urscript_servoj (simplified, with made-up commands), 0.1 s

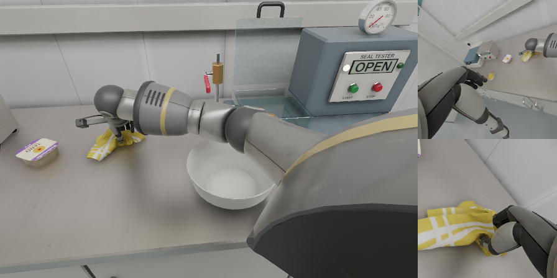R joints 84 44 -55 77 34 -75 61, 786 -348 23, 0 0 -100, 84 -55 0, 12, tips 15 37 102, 17 69 108, 4 54 108, -10 61 102, -23 62 92. L joints 161 13 -68 108 -75 109 -81, 428 -57 452, 0 0 -100, -100 0 0, 81, tips 13 10 103, 18 -89 104, 3 -90 105, -11 -90 102, -24 -88 86. Torso joints 156. Camera 256 -70 441, 47 -64 -61, -81 -59 0
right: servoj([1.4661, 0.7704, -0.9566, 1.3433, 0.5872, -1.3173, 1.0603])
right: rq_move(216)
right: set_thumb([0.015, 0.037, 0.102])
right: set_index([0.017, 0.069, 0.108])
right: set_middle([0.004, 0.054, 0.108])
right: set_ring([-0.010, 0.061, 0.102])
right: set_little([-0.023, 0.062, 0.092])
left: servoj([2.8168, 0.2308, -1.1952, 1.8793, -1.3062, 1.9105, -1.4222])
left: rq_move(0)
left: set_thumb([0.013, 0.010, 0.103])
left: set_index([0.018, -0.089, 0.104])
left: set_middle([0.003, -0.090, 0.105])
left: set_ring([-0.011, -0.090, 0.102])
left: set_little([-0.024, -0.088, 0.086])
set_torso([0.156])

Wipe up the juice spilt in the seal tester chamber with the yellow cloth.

right: servoj([1.4834, 0.7758, -0.9462, 1.3582, 0.5992, -1.3466, 1.0512])
right: rq_move(255)
right: set_thumb([0.016, 0.058, 0.089])
right: set_index([0.017, 0.066, 0.108])
right: set_middle([0.004, 0.037, 0.101])
